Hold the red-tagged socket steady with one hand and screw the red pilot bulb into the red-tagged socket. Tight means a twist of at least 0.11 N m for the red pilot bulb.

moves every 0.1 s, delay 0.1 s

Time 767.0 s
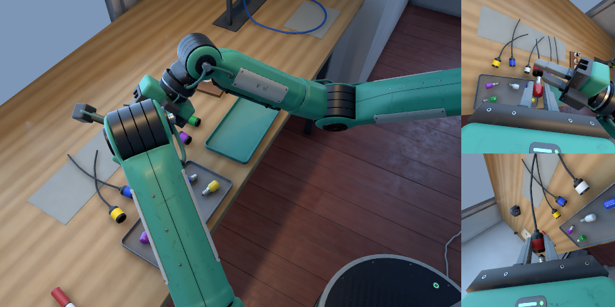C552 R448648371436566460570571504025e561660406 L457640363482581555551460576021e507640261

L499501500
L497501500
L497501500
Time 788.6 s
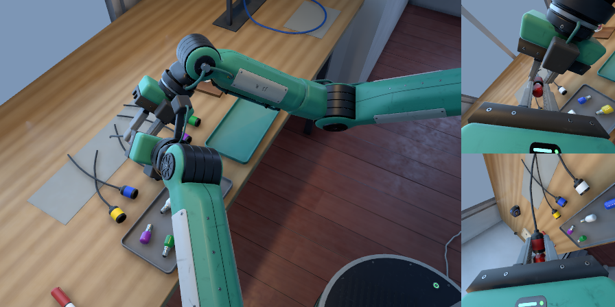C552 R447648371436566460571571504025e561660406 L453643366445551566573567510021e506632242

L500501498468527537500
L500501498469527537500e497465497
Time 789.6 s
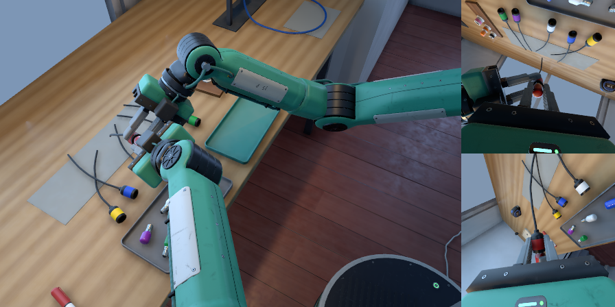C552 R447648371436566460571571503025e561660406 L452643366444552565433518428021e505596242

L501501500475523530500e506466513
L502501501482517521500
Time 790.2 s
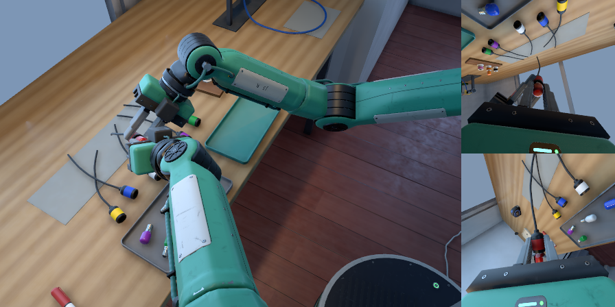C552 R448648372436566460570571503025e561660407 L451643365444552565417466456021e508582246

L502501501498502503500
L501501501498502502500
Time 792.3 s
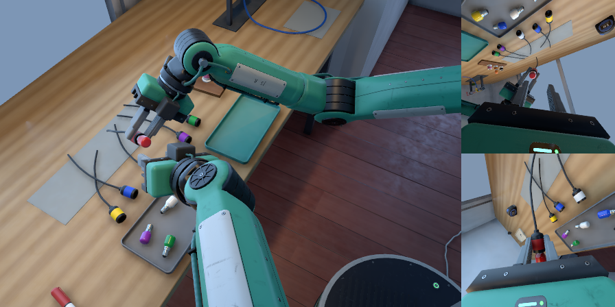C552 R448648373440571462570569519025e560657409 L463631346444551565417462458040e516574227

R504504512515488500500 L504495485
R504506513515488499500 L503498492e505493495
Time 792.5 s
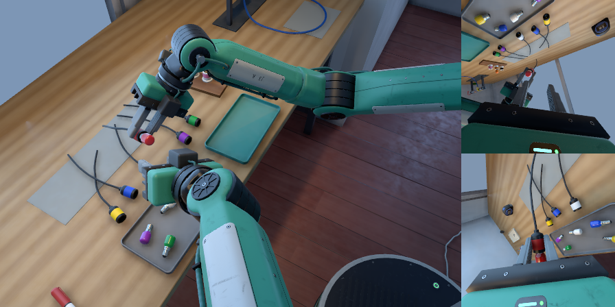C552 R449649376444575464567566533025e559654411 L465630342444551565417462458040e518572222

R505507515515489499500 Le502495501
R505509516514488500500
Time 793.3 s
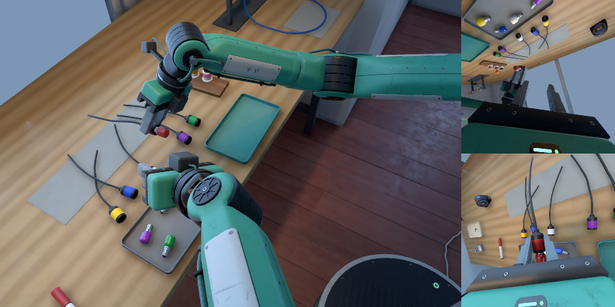C552 R452658388454587482548541578025e560647419 L465629341444552565417462458040e519571220

R505522514514489499500
R504525514515489500500
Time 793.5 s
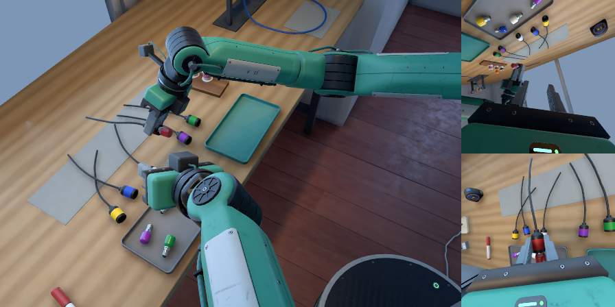C552 R452662392456589487541532585025e560646420 L465629341444552565417462458040e519571220

R504527513515488500500
R503530512514488500500e505508502
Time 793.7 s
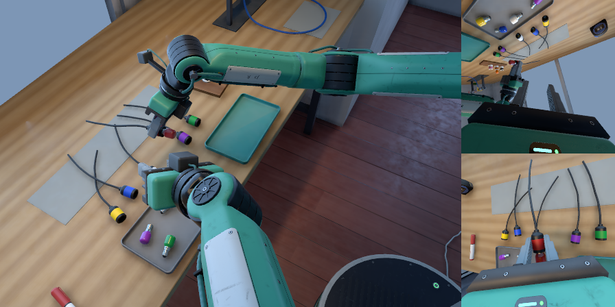C552 R453668394457590494533522592025e561647422 L465629341444552565417462458040e519571220

R503533511514488500500
R503538509513489500500
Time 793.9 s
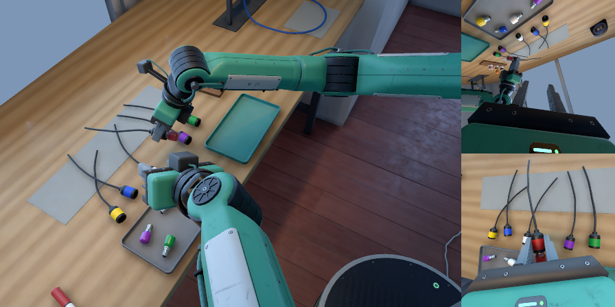C552 R454674397458591499525513596025e562648423 L465629341444552565417462459040e519571220

R502540508511491500500
R502536504506495500500
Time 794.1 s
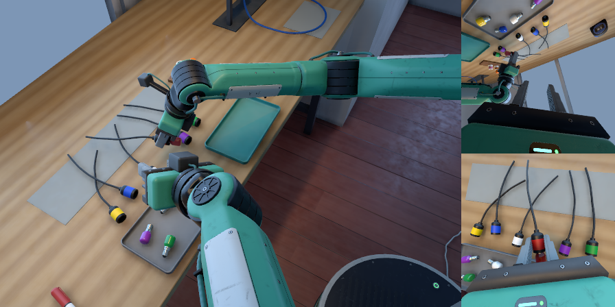C552 R454683399458591504517503598025e564651423 L465629341444552565417462458040e519571220

R502529502
R502521501
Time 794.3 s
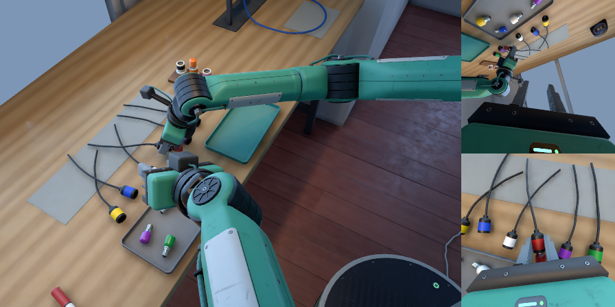C552 R454690399458590506514500599025e565653423 L465629341444552565417462458040e519571220

R501513501
R501506500
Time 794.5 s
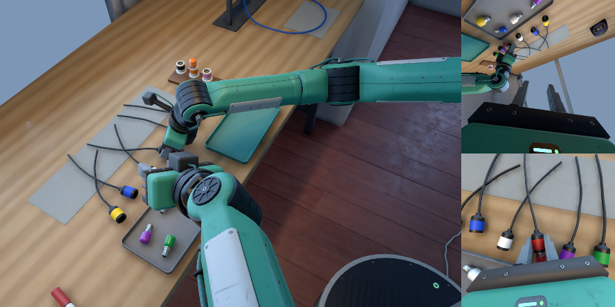C552 R454694400458590506514500599025e566655423 L465629341444552565417462458040e519571220

hold
hold
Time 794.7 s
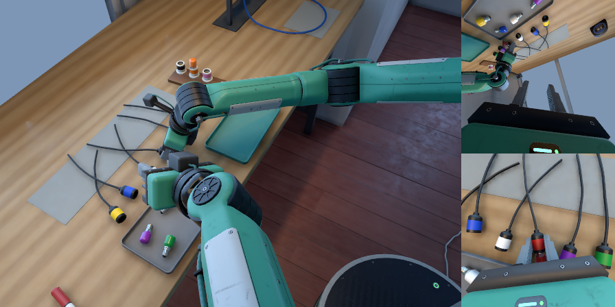C552 R454695400458590506514500599025e566656422 L465629341444552565417462458040e519571220

hold
R501500500500500500514
hold
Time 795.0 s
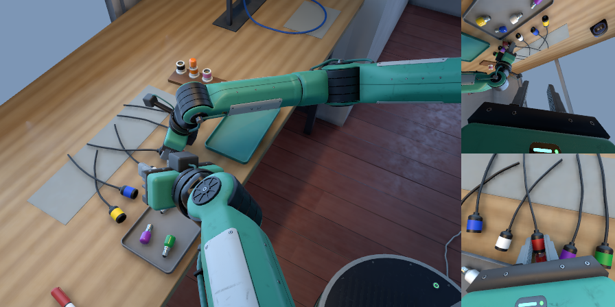C552 R454695400458590506514500599028e566656422 L465629341444552565417462458040e519571220

hold
hold
R501494500
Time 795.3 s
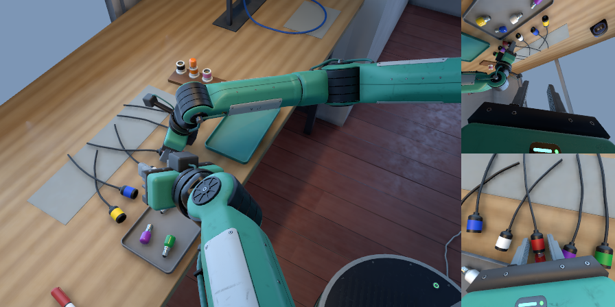C552 R454695400458590506514500599039e566656422 L465629341444552565417462458040e519571220

R502482500
R504470499501500505500
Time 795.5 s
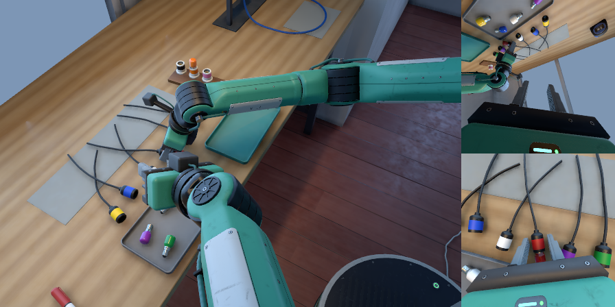C552 R454693400458590506514500599039e566655423 L465629341444552565417462458040e519571220

R508462499502500512500
R513459499502500517500e519508522
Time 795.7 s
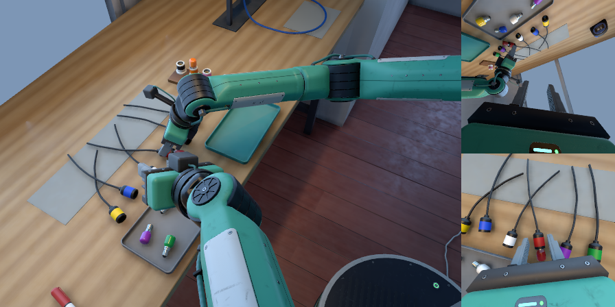C552 R455686399453588507514500599039e566654425 L465629341444552565417462458040e519571220

R518458497502499518500
R520464496502499516500
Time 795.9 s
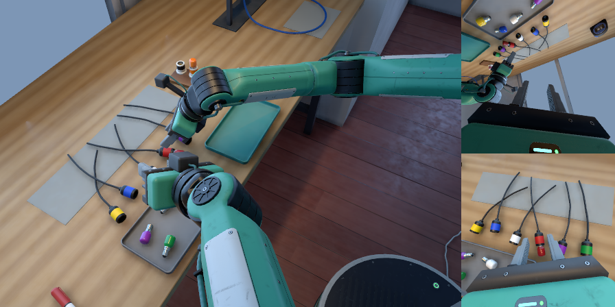C552 R458676399442581509515500599039e571655430 L465629341444552565417462459040e519571220

R518471497502500513500
R513483498501500508500
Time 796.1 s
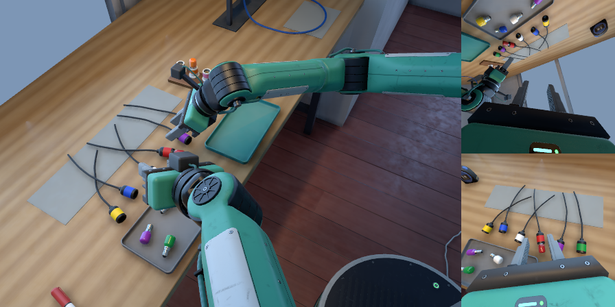C552 R462669399433574510514500599039e575657434 L465629341444552565417462459040e519571220

R506493499
R502499500500500501500
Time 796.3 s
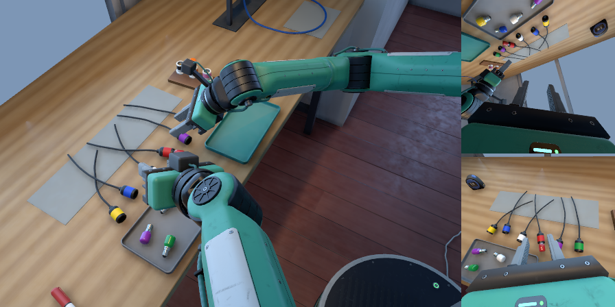C552 R464665398430570510514500599039e578658437 L465629341444552565417462459040e519571220

hold
hold
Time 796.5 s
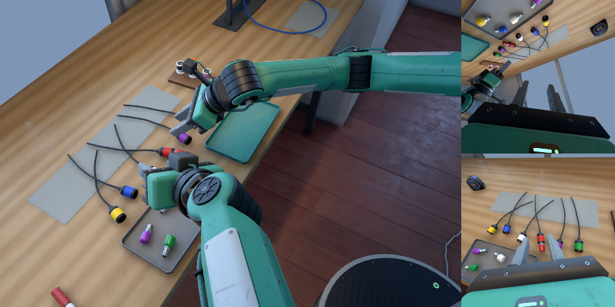C552 R464665398429570510514500599039e578658437 L465629341444552565417462459040e519571221

hold
hold
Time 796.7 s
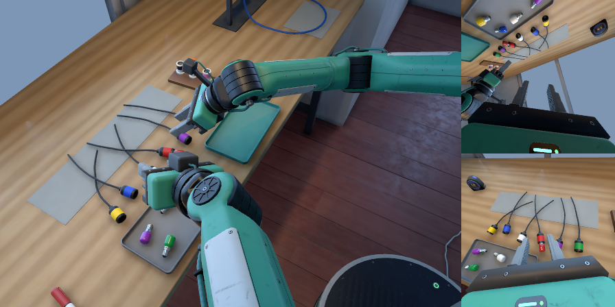C552 R464665398429570510514500599039e578658437 L465629341444552565417462459040e519571221

hold
hold
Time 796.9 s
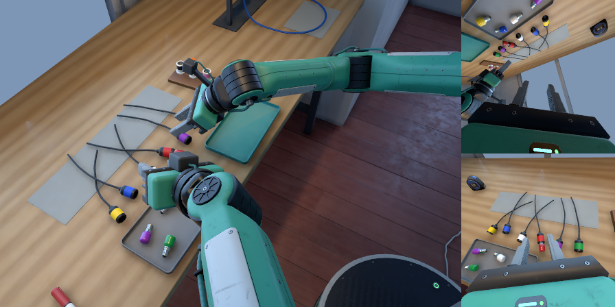C552 R464665398429570510514500599039e578658437 L465629341444552565417462459040e519571221

hold
hold
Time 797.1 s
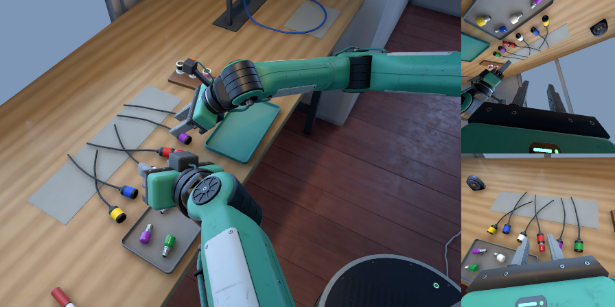C552 R464665398429570510514500599039e578658437 L465629341444552565417462459040e519571221

done
